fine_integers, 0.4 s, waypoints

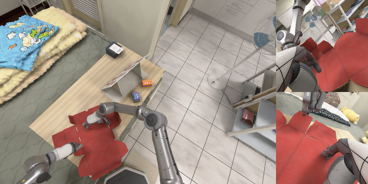R 663 -28 129, -9 5 -99, 16 99 4, 104, tips 9 -10 132, 26 112 135, 7 113 135, -11 44 71. L 552 120 180, 8 -26 -96, -8 96 -26, 31, tips 14 -17 122, 17 -80 124, 7 -47 80, -11 -44 71. Base. Camera 397 -134 1140, 33 -28 -90, -45 -88 11
66331,-2782,12916,-2424,-30380,-681,10370,887,-966,13244,2556,11213,13498,664,11253,13529,-1096,4363,7133,55185,11956,17963,-1351,30429,-4048,3056,1415,-1684,12215,1669,-8025,12360,659,-4694,8000,-1058,-4366,7139,0,0,0

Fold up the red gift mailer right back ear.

66247,-2879,11394,-2528,-30191,-74,10370,972,-614,13336,2554,11215,13512,179,11665,13677,-1095,4352,7179,55290,4939,17525,-1336,30441,-4170,1852,1617,-2833,12144,1649,-7975,12381,659,-4694,7985,-1059,-4385,7183,-1,-4,-5
